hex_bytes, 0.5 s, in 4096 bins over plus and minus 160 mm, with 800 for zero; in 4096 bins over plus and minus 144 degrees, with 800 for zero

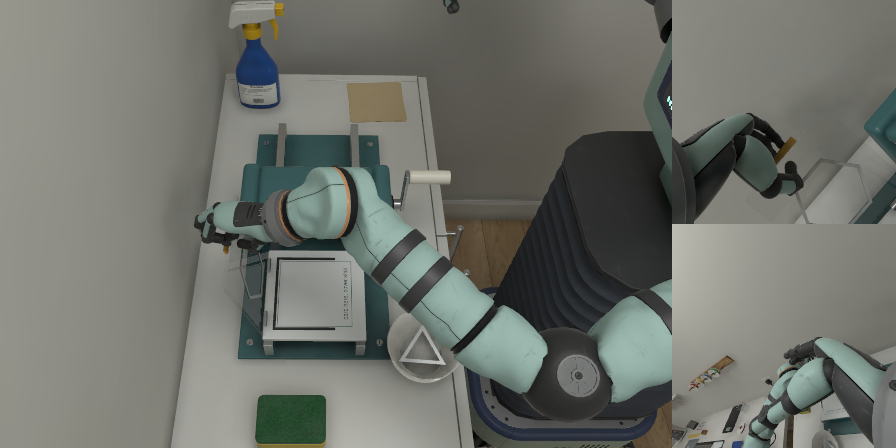R 172 343 510, -10 13 -99, -97 23 13, 81, tips 13 -10 103, 18 89 104, 3 90 105. L -131 652 407, -31 95 4, 94 31 -12, 12, tips 14 -22 91, 14 -57 92, 6 -37 62. Camera 840, 2 83 56, 100 -2 0

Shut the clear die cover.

8008057FE80080080000080080080080080080080080080083592075380C804806D8C800800800800800800800800800
